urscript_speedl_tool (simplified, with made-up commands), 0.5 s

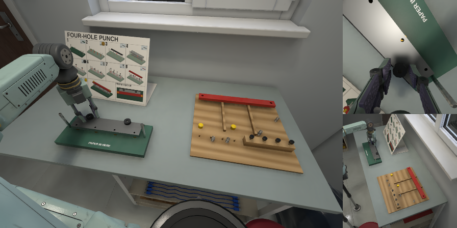R -332 441 408, 0 100 0, -76 0 -65, 36. Base. Camera 505, 0 73 69, 100 0 0

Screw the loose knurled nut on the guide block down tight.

speedl(in_tool([0.000, 0.000, -0.001, 0.00, 0.00, -2.02]), a=5)
rq_move(178)
set_base([0.000, 0.000, 0.000])
